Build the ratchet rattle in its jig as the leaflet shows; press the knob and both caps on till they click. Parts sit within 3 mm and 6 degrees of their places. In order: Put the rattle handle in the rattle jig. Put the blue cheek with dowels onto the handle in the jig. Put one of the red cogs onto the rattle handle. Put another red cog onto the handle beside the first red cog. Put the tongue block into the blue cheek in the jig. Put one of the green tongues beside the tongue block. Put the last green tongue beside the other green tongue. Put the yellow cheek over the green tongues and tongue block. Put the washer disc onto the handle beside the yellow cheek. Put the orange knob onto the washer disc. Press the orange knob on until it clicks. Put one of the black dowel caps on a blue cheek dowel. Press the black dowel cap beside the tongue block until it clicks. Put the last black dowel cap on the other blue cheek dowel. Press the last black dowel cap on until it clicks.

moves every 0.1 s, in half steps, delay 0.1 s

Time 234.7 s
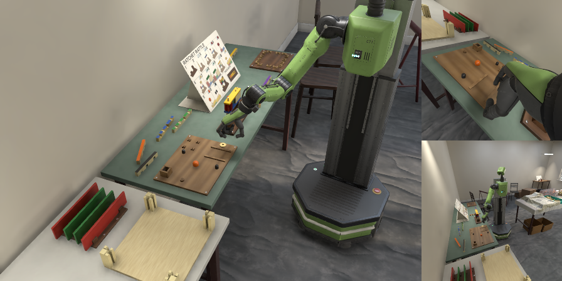C537 R515768598498597475400500509024t516520606i516574608m506544574r490540566e579746666

R483526543499512502500
R485520535501510502500
R489516526499508502500
R493512519499506502500
hold
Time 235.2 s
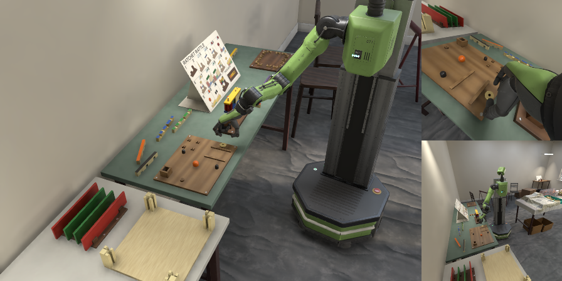C537 R510773608493597475402498519024t516520606i516574608m506544574r490540566e578746675

R499502502
R500502500
hold
R498504499
R489514501
R479526501
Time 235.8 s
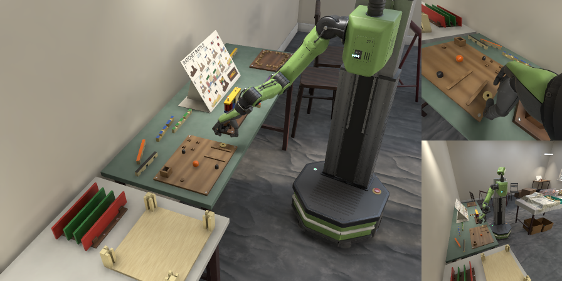C537 R510774608493597475402498519024t516520606i516574608m506544574r490540566e578746676

R481534501
R490536497499500498500
R497536497
R499534498499498498500
R499530498
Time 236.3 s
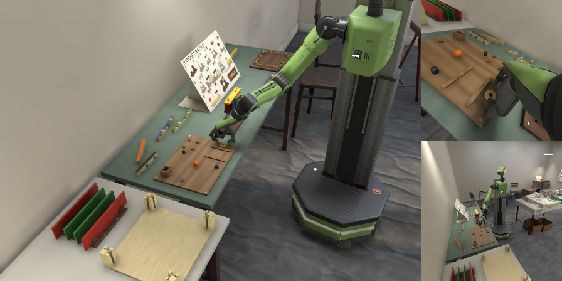C537 R506783608494597475402499519024t516520606i516574608m506544574r490540566e578746675

R499524498
R501514498498500499500
hold
hold
R500504500t501504500i501496500
Rt501505500i501495500
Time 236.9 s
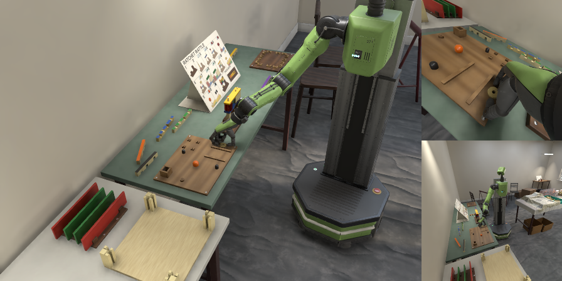C537 R506786608495596474402500518024t516520606i517574608m506544574r490540566e579747674

hold
Ri500495500
Rt500502500i500495500
Ri500495500
Rt500503500i501495500
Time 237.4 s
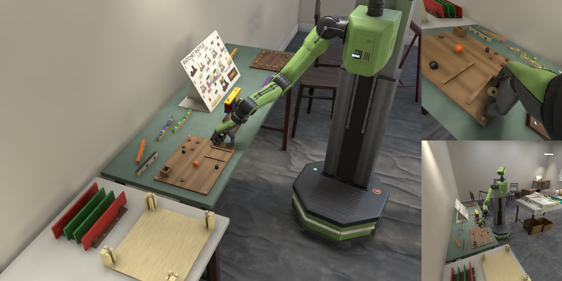C537 R506787608495596474402500518015t517525606i517567608m506544574r490540566e579747674

Rt499500500i500499500
Rt500502499i501497498m500500498r500500498
Rm500500497r500500497
Rt500504499i500496498m500500497
R500502500m500500497r500500497
Rt500502499i500497499m500500497r500500497
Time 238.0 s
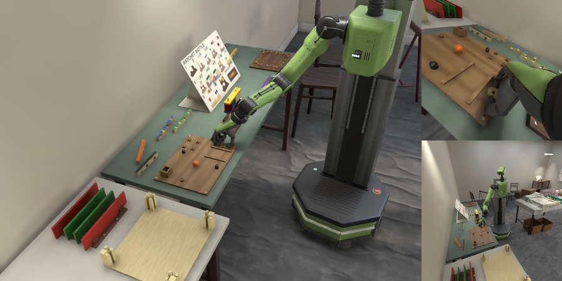C537 R506787608495596474402500518013t518526606i518565607m506544572r490540563e579747674

Rt500501499m500500497
Rr500501498
hold
Rr500501500
R500494500
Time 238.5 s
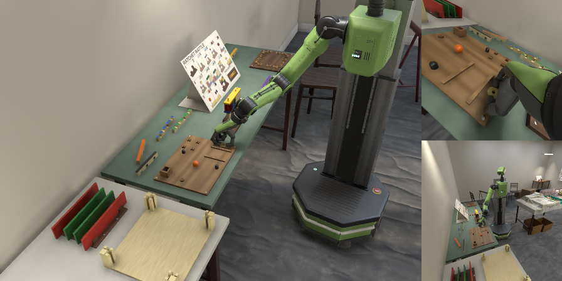C537 R506787608495596474402500518013t518526606i517565608m506544568r490541560e579747674

R501480498502500501500
R501462496501500502500
R506446493501500502500
R516434479502496501500
R529430458502490499500
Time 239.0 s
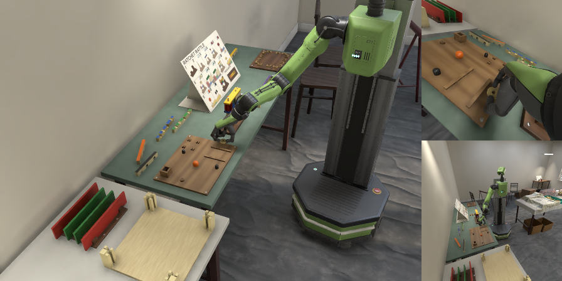C537 R507779607494597475402499519013t518526606i517565608m506544568r490541560e578746674

R543430445501486498500
R548430442499484498500
R550428449499484498500
R554426452501482498500
R555426456501480498500
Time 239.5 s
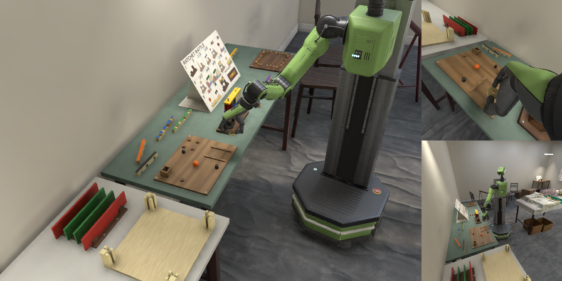C537 R517759595498597474400500507013t518526606i517565608m506544568r490541560e578745664

R558424461501480498500
R556428467499482498500
R550438476498484499500
R535458484500488500500
R517482492
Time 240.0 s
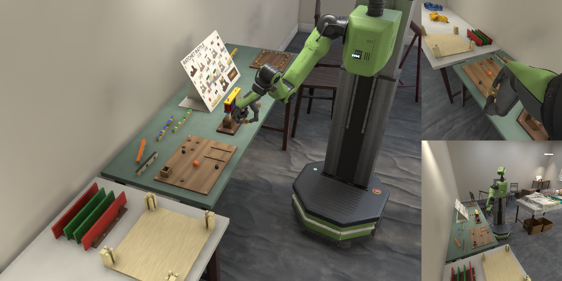C537 R532739586503597474401500490013t518526606i517565608m506544568r490541560e579743651

hold
hold
hold
B500500492
B500500477
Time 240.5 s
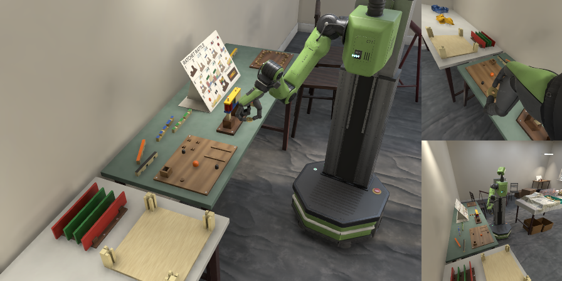C537 R534737585504597475401501487013t518526606i517565608m506544568r490541560e579742649

R500502502 B500500459
R499502504 B500500445
R499502504 B500500436
B500500431
B500500432
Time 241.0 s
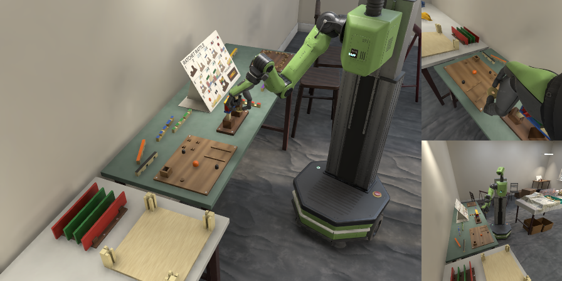C537 R523737608500597474400501503013t518526606i517565608m506544568r490541560e578742664

B500500437
B500500446
B500500458
B500500475
R500502498
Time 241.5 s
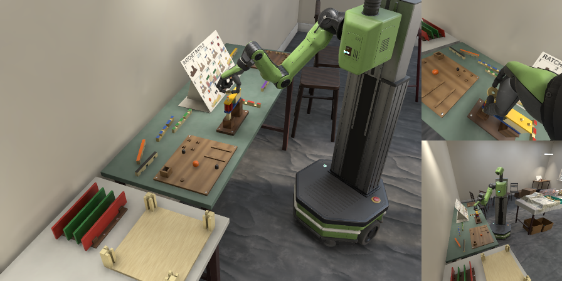C537 R514737642494597475403501525013t518526606i517565608m506544568r490541560e580742684

R499502496
hold
hold
hold
R500518502
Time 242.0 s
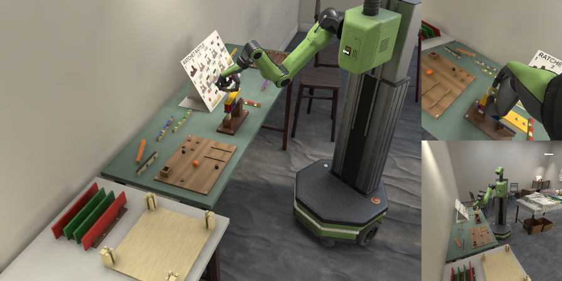C537 R514737644494597475403501526013t518526606i517565608m506544568r490541560e580742686

R501534504
R501536504
R500528502
hold
R500506498
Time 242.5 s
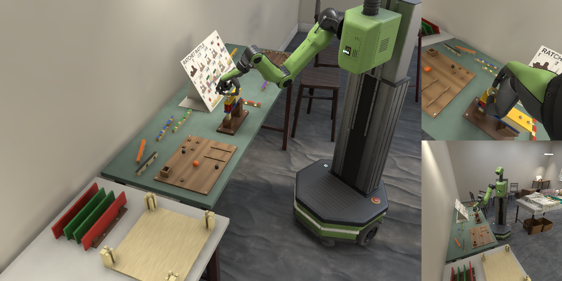C537 R514743645494597475403501526013t518526606i517565608m506544568r490541560e583745688

hold
hold
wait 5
R500510500498502500500
R502518500
R502522502
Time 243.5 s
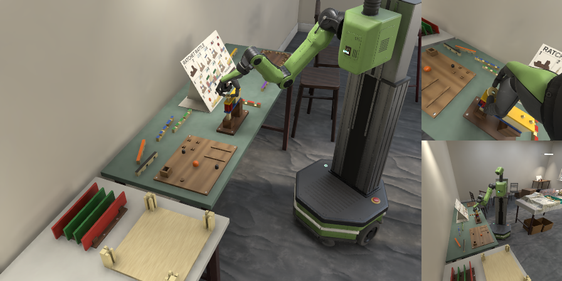C537 R514745644494596474404501527013t518526606i517565608m506544568r490541560e584745688

R500520500
R500518500
R500514498
R500510500
R500506500
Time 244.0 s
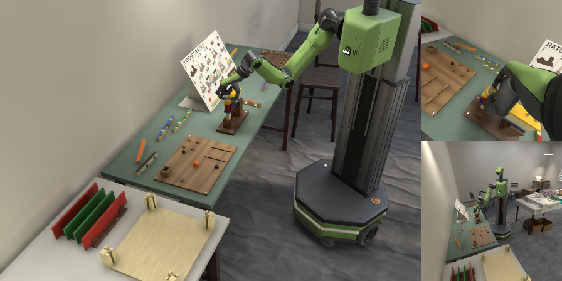C537 R514749644494596474404501526013t518526606i517565608m506544568r490541560e586747690

hold
hold
Rt499501500i500498500
Rt500501500i500499500
Rt500498500i500502500
Rt500496500i500503499
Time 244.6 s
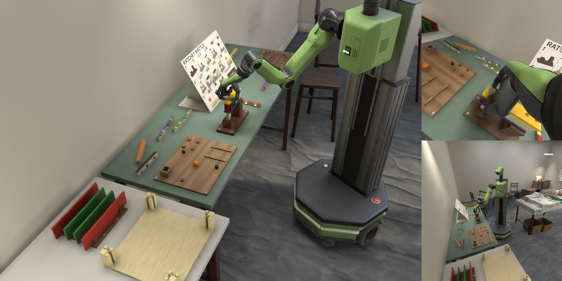C537 R514749645494596474404501526013t518527607i517565608m506544568r490541560e586747690

Rt500495500i500504500
Rt499495500i499507500m500500502r500499502
Rt499497500m500500504r500499504
Rm500500505r500499504
Rm500500504r500500504
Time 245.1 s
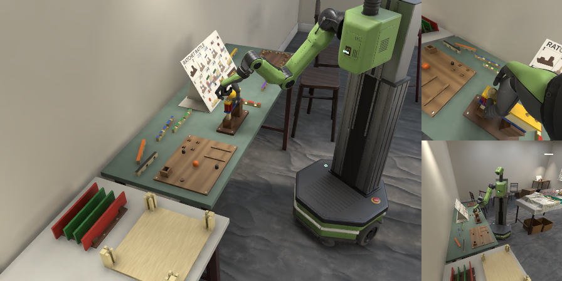C537 R514749645494596474404501526023t517520607i517573608m506543571r490540563e586747690

hold
R502492500
R502476502m500500501
R501458504502500500500
R501446504502502500500
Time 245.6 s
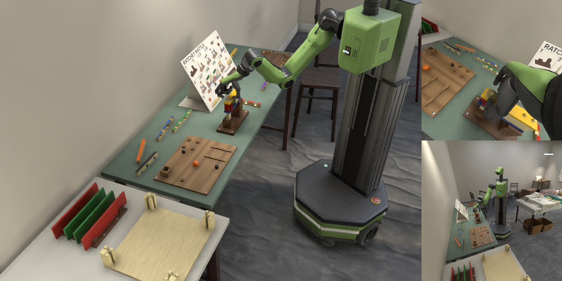C537 R514746645494596474404501527024t517520607i516574608m506543574r490541566e585746689

R500440502
R502440502502500500500
R502456502
R500480500
hold
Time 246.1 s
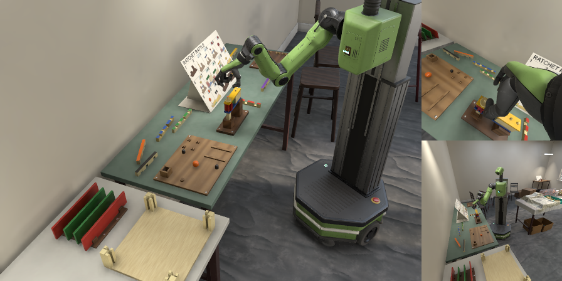C537 R514731646493597476404500527024t517520607i516574608m506543574r490541566e578740685

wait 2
Rt500500501i500501502
Rt501495508i499507510
Rt501485516i498519517
Rt500474516i499525514
Rt499474509i500520506
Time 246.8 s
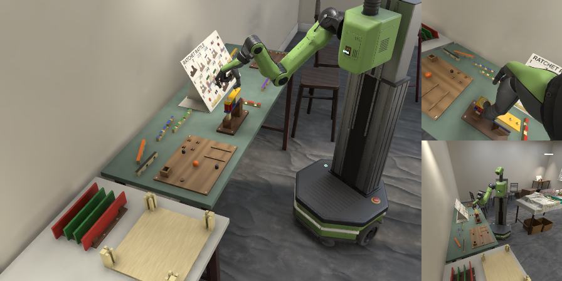C537 R514731645494597476404500527033t518515615i515582618m506543574r490541566e577740685

Ri501511500
Rt498492499i500506499
hold
hold
hold
Rt500499500 B500500507
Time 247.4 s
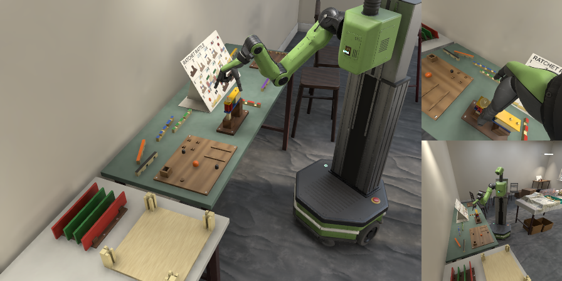C537 R514731645494597476404500527071t515488623i515605624m506543574r490541566e577740685

B500500520
B500500536
R500502496 B500500550
B500500560
R502502498 B500500567
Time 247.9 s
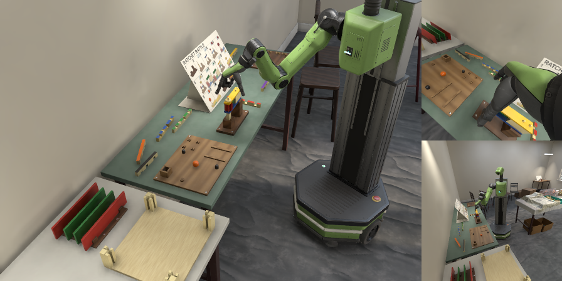C537 R517731630496597475402501518072t515488623i515605624m506543574r490541566e576740676

B500500572
B500500575
R500502498 B500500573
B500500567
B500500559
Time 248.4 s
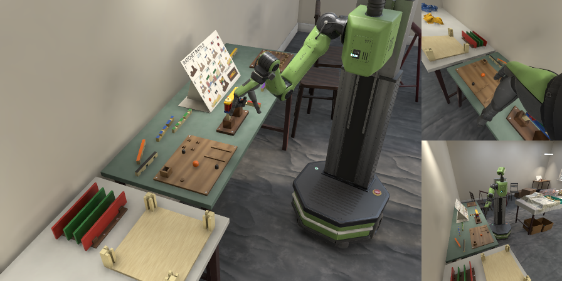C537 R532731590503597475400501491072t515488623i515605624m506543574r490541566e577740650

B500500549
R499502502 B500500536
B500500522
R499502502
R499500502
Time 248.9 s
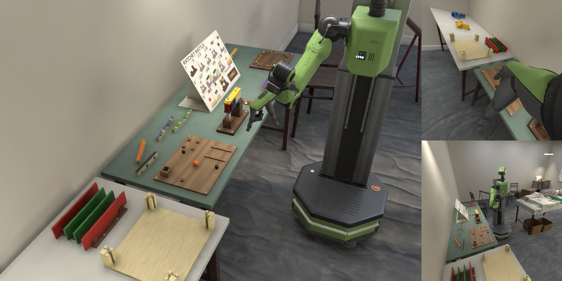C537 R546731568507597476403500475072t515488623i515605624m506543574r490541566e580740634

hold
hold
hold
R481514494496506500500t500508501i500494501
R458528491493514501500t500514501i500488501
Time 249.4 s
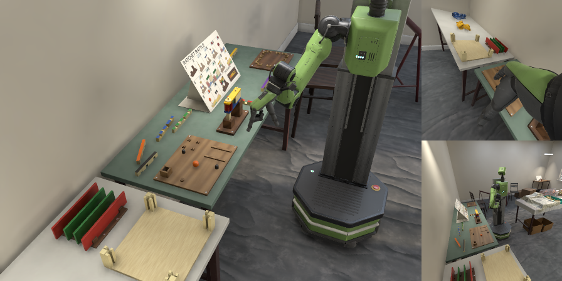C537 R545731568507597476403500475072t515488623i515605624m506543574r490541566e580740634

R435542489489520500500t500515501i500488501
R422550490487524501500i500492500
R418556494484526502500i500491499
R416558500481526503500t499502498i500490500
R415560508481524503500t499510500i500490500
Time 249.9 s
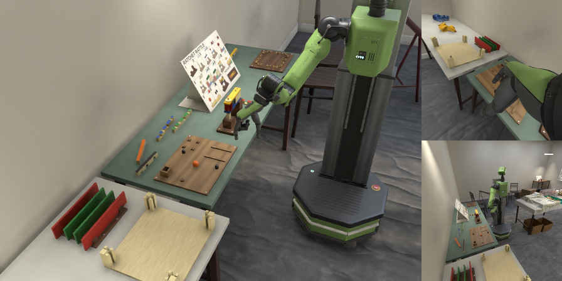C537 R528742565501594466400498493047t515504625i515589626m506543574r490541566e577740640

R415560517481524503500t500512500i500488500
R417560522481524505500t500511500i500494500
R420558528481522505500t500509500i500495500
R422554533481520503500t500503500i500494499
R428552539483520504500t501516497i502479495m500500497r500500498
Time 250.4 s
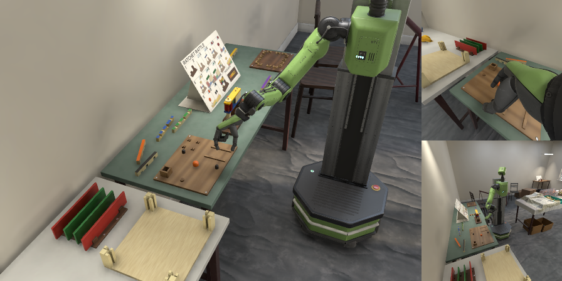C537 R506757568490587451401497515028t515517625i515576626m506543574r490541566e572740649

R437544539483516504500t500502500i500499500m499500500r500499500
R445536538486514503500t501513497i501490498m500500499r500500499
R458530533488512502500t500495501i499511502m500500502r500500501
R467522528490508503500r500500501
R476516522493506501500
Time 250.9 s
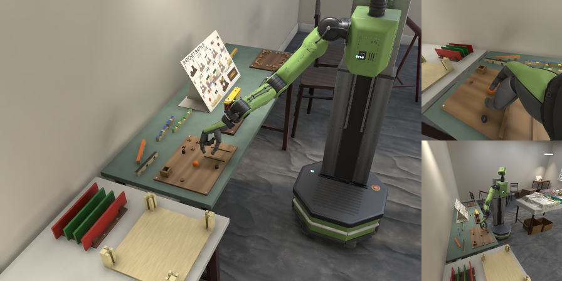C537 R490767577480579442405498530011t516528623i516564624m506543573r490540565e569738656

R482512517496504500500
hold
Rt500499500
R499500502500500500500
hold
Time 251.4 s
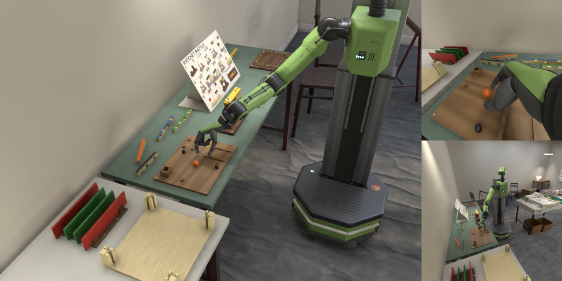C537 R486770580478577440406498533022t515521624i515573625m506543574r490540566e568738658

R498504499
R483514493
R468524489
R462528487
R466528488501500498500
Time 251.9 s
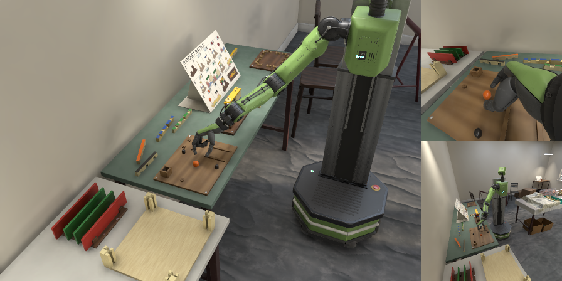C537 R482772579478577440405498533022t515521624i515573625m506543574r490540566e568737654

R476528490501498498500
R488528493498498499500
R495526496498498499500
R497522497
R499512497
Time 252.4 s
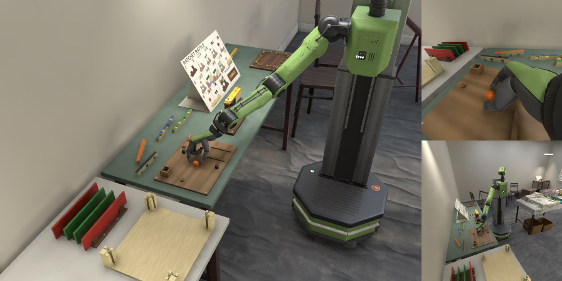C537 R477779577480577439405500531022t515521624i515573625m506543574r490540566e566732646

hold
hold
R500502500t500504500i500497500
Rt500505500i500496500
Ri500496500
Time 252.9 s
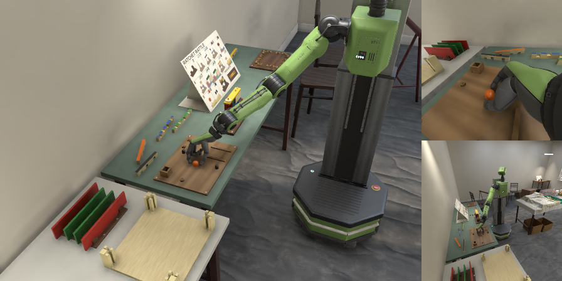C537 R477781576480577439405500531020t515522624i515572625m506543574r490540566e566732645

Rt500504500i500496500
Rt500503500i500496500
Rt500503500i500496500
Rt500504500i500496500
Ri500496500
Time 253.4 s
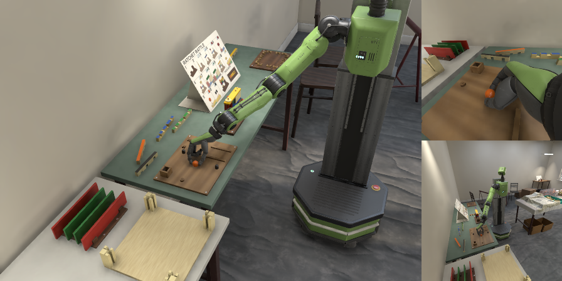C537 R477781576480577439405500531012t515528624i515566625m506543574r490540566e566732645

Rt499500500i500499500
Rt500504499i500495499m500500499r500500499
Rt500508498i501492498m500500497r500500497
Rt501508498
Rt501509498i501491498m500500497r500500497
Rm500500497r500500497
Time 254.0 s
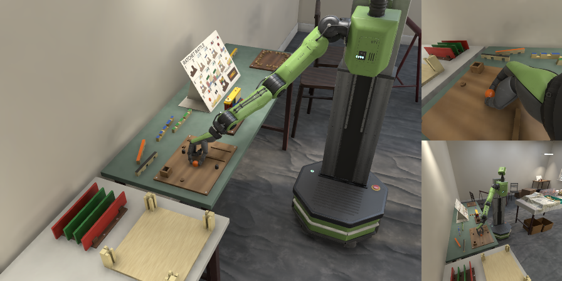C537 R477781576480577439405500531010t515529624i515565625m506543572r490540563e566732645

Rm500500497
Rm500500497r500500497
hold
R501502498m500500497r500501497
R501504498500500500500
hold
R501502498m500500497r500501498
hold
